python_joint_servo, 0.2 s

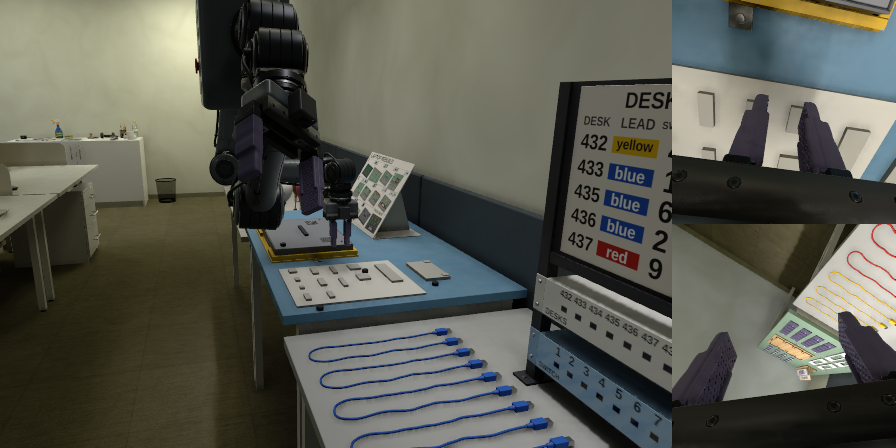R joints -6 6 94 134 4 -98 -44, -14 -706 389, -10 -67 -74, 75 43 -49, 94. L joints -15 -1 -18 109 -50 -97 -24, 286 75 77, 0 0 -100, 100 0 0, 30. Torso joints 624. Base. Camera -108 -1265 490, 26 93 -25, 96 -27 1
right.servo_j([-0.102, 0.106, 1.632, 2.340, 0.070, -1.716, -0.760])
right.gripper.move(0.094)
left.servo_j([-0.259, -0.020, -0.312, 1.900, -0.866, -1.698, -0.415])
left.gripper.move(0.030)
torso.move(0.624)
base.move(0.000, 0.000, 0.000)

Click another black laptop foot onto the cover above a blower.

right.servo_j([-0.103, 0.107, 1.631, 2.339, 0.070, -1.717, -0.758])
left.servo_j([-0.206, -0.031, -0.358, 1.848, -0.848, -1.704, -0.385])
